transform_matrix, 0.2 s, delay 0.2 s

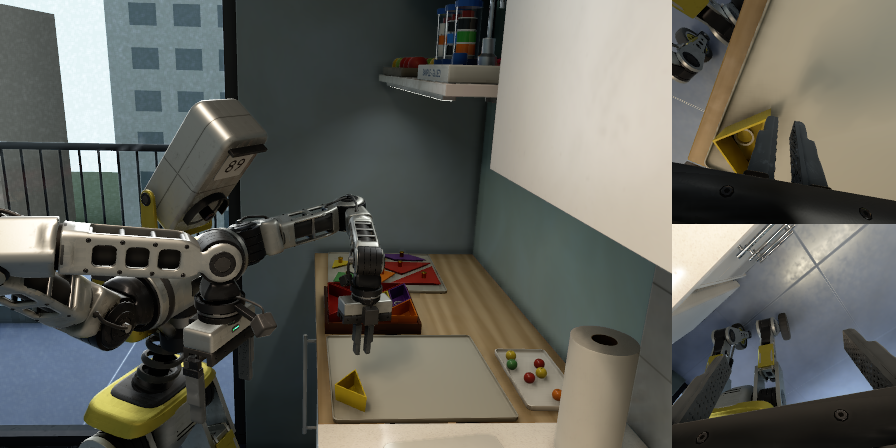R 312 -255 235, 0 0 -100, 0 -100 0, 110. L 358 212 89, -3 -1 -100, 76 65 -3, 14. Base. Camera 736 -854 697, -37 89 -27, 92 39 2
right matrix: 1.000 0.000 0.001 0.312 0.000 -1.000 0.000 -0.255 0.001 0.000 -1.000 0.235; gripper: 0.110
left matrix: -0.648 0.761 -0.033 0.358 0.762 0.648 -0.012 0.212 0.012 -0.033 -0.999 0.089; gripper: 0.014
base: 0.000 0.000 0.000

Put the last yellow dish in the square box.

right matrix: 1.000 0.000 0.000 0.312 0.000 -1.000 0.001 -0.255 0.000 -0.001 -1.000 0.235
left matrix: -0.549 0.835 -0.044 0.381 0.836 0.548 -0.030 0.148 -0.001 -0.053 -0.999 0.075
